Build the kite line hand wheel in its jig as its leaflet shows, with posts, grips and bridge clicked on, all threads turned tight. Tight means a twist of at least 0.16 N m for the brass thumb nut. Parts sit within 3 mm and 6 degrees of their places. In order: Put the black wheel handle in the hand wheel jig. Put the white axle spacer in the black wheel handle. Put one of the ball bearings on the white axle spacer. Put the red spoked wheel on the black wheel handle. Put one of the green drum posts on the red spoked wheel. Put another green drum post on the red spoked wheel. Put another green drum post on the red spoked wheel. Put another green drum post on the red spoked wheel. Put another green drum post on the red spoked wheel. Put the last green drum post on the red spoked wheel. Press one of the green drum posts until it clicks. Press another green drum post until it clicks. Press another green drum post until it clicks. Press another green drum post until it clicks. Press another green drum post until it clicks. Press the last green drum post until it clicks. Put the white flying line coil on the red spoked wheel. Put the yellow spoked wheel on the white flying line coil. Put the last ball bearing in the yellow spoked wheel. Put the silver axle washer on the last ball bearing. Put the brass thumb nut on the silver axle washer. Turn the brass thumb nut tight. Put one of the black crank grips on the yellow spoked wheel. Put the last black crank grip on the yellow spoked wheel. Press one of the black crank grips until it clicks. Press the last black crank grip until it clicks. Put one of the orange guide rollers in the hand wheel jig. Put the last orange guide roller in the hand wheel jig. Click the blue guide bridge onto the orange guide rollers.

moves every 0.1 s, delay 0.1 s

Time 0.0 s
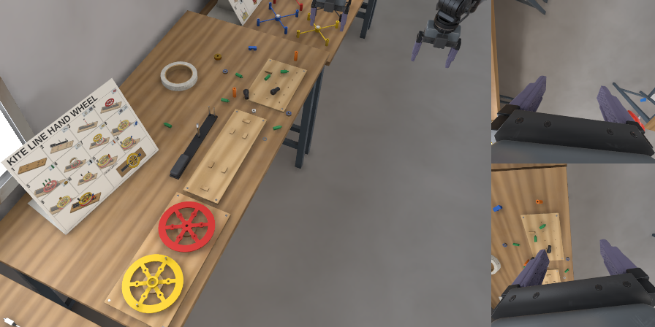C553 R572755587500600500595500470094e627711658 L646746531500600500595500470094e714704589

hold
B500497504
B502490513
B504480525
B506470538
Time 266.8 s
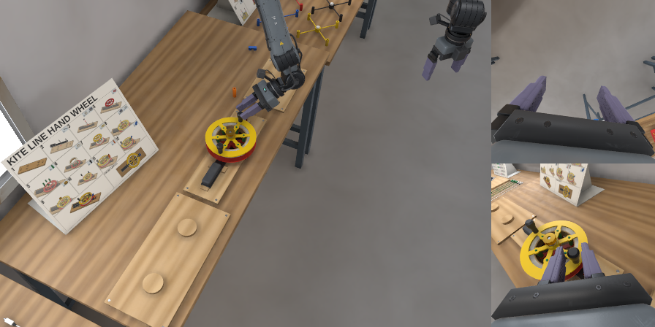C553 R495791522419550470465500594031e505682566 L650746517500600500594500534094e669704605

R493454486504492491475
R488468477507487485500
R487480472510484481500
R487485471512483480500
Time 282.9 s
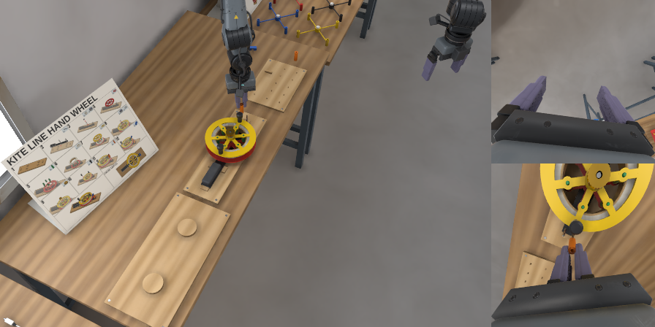C553 R496796532501600499401501483012e489659566 L650746517500600500594500534094e669704605

R501506501
R500514500
R499522500
R501526501
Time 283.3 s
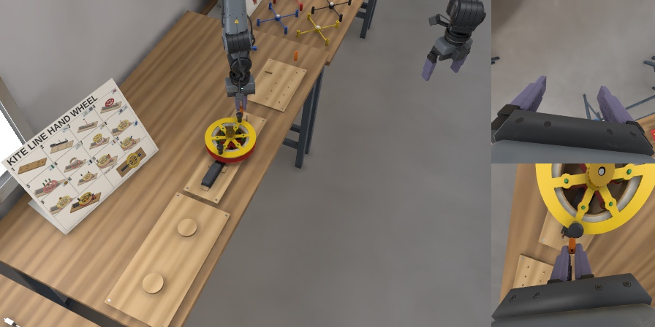C553 R496803532501600499401501483012e492665566 L650746517500600500594500534094e669704605

R500524500
R500516500
R500508500
hold
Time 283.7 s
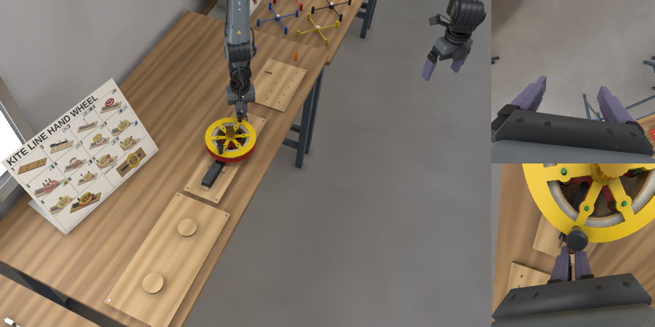C553 R496810532501600499401501483012e497672566 L650746517500600500594500534094e669704605

R500501500
hold
hold
R500500500500500500510
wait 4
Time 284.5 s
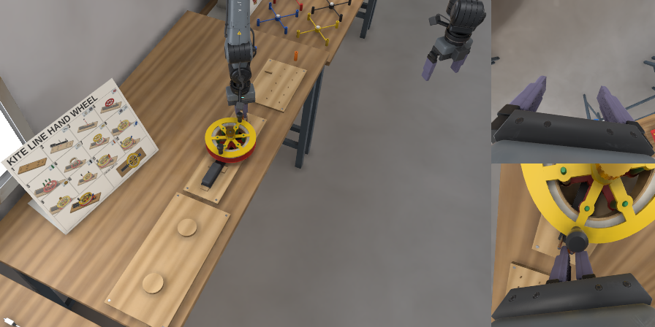C553 R496810532501600499401501483022e497673566 L650746517500600500594500534094e669704605

hold
R500491500
R500475500
R503463506500501501500
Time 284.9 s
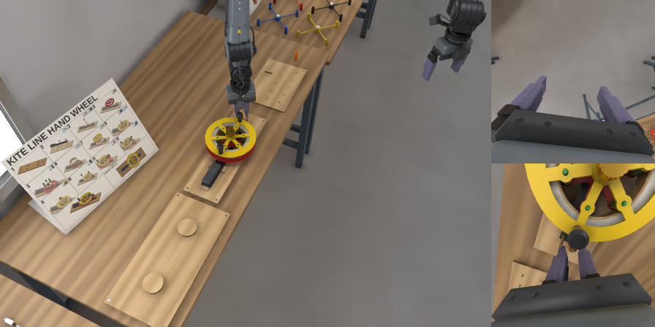C553 R496805532501600499401501483022e494668566 L650746517500600500594500534094e669704605

R511462519500504500500
R521474533500508499504
R528491544501510500500
R532503550501511500500
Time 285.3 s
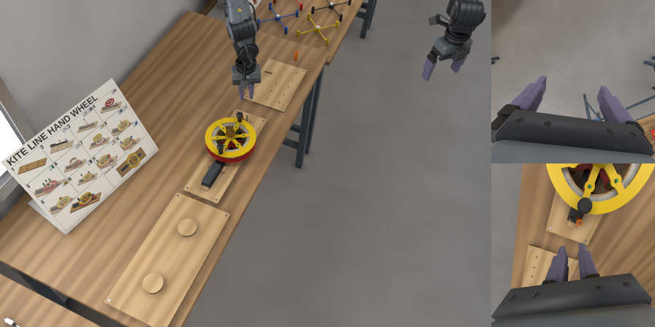C553 R504794545500600499400500493025e486654569 L650746517500600500594500534094e669704605

R532507551500512499500
R531507550500512500500
R531507549500512500500
R532507549500512500500
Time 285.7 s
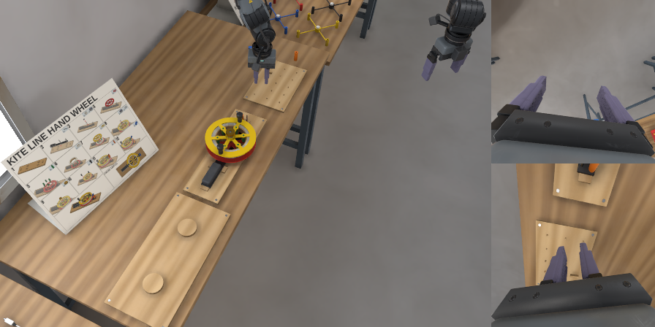C553 R518797567500600499401500512026e486658574 L650746517500600500594500534094e669704605

R531507550500511500500
R531506550500511500500
R531506549500512500500
R531507549500512500500
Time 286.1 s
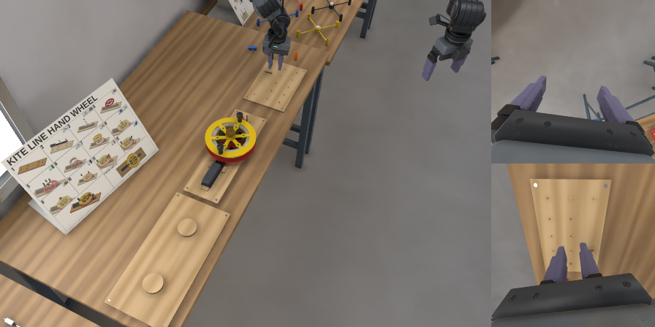C553 R532800589500600500404500529026e487666582 L650746517500600500594500534094e669704605

R531507549500511500500
R531506549500511500500
R530506549500511500500
R528506546500511500500
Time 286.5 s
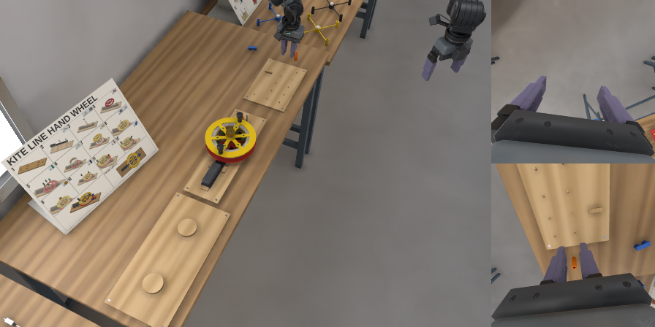C553 R545802611500600500411500545026e492677594 L650746517500600500594500534094e669704605

R524505539500509500500
R516504526500506500500
R507503511
R501502501
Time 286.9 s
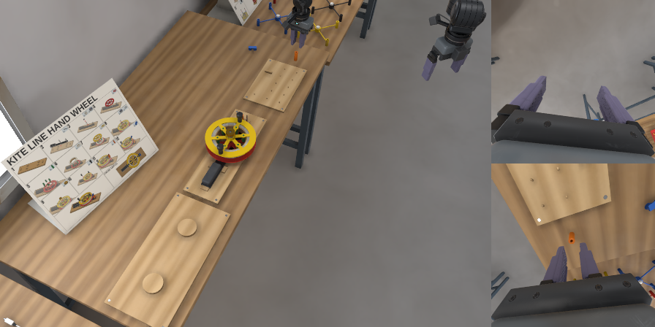C553 R553804623500600500416500554026e497682602 L650746517500600500594500534094e669704605

R500501499
hold
hold
hold
R501513499
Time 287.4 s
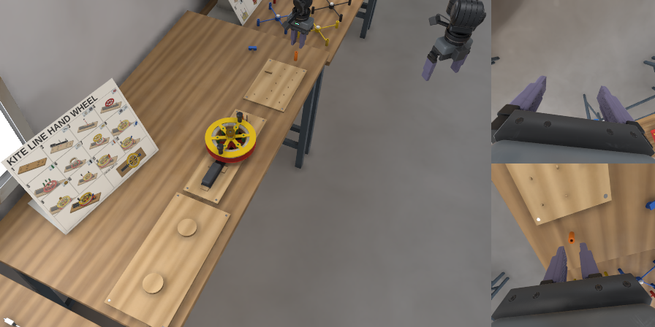C553 R553805623500600500416500554026e497683602 L650746517500600500594500534094e669704605

R501526499
R502525499500501499500
R500517499
R499509500500500500500
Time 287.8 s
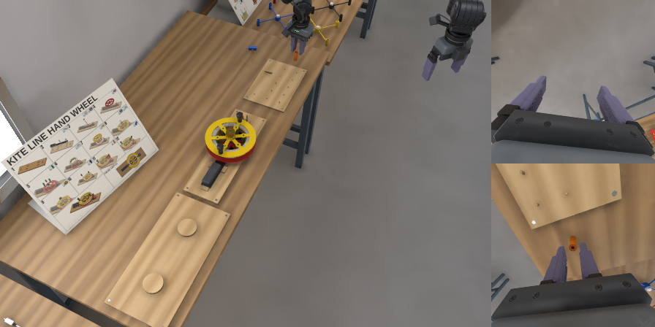C553 R553814622500600500416500554026e502687604 L650746517500600500594500534094e669704605

hold
hold
R500500500500500500474
hold
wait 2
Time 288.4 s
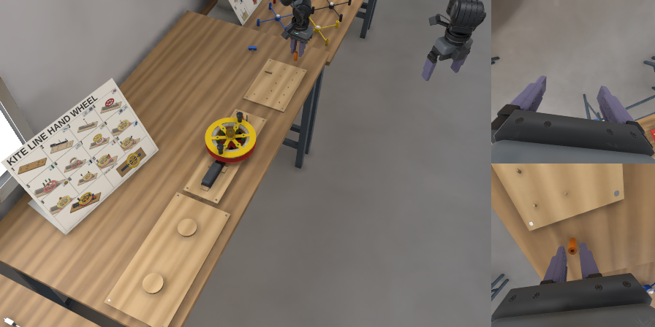C553 R553815623500600500416501554025e503688604 L650746517500600500594500534094e669704605

hold
hold
hold
hold
R496486494500501500500
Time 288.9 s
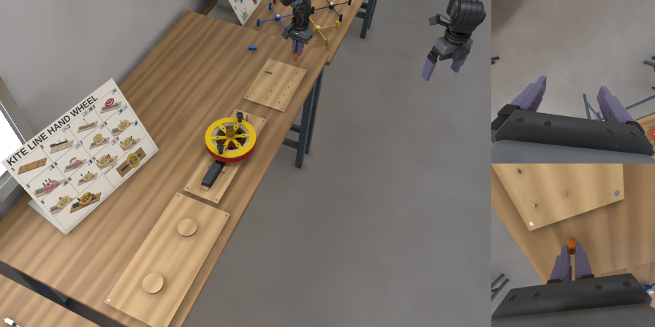C553 R553815622500600500416501554012e503688604 L650746517500600500594500534094e669704605

R491474484500503500500
R482477467500507500500
R477486454500511500500
R474491447500512500500
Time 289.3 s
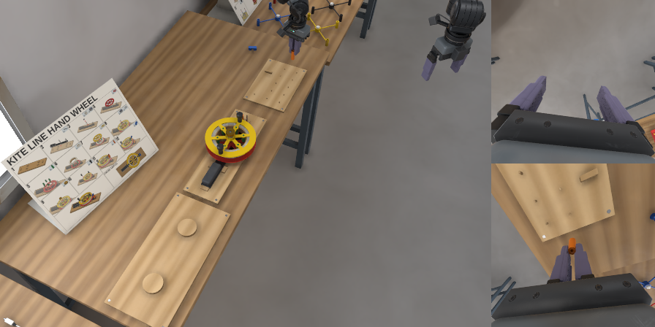C553 R547806610500600500422500563012e494679597 L650746517500600500594500534094e669704605

R472492446500512500500 L500500500
R472492446500512500500
R473492447500512500500
R473492447500512500500
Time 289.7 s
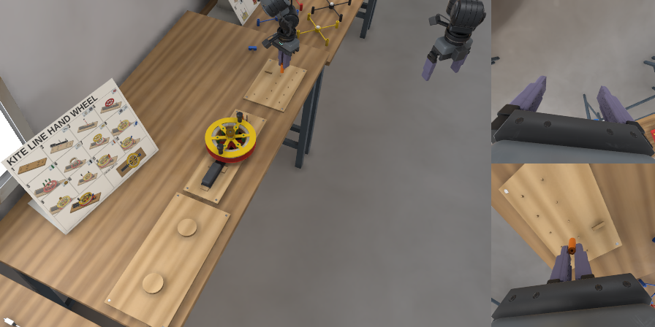C553 R534803586500600499435501576012e489670587 L650746517500600500594500534094e669704605

R473492447500512500500
R473492447500512500500
R473492447500512500500
R473492447500512500500
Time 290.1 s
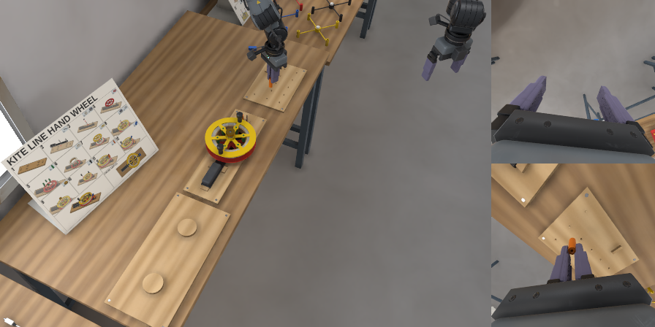C553 R523799562500600499450501587012e487663579 L650746517500600500594500534094e669704605

R472492447500512500500
R473492447500512500500
R473492448500512500500
R477493454500510500500
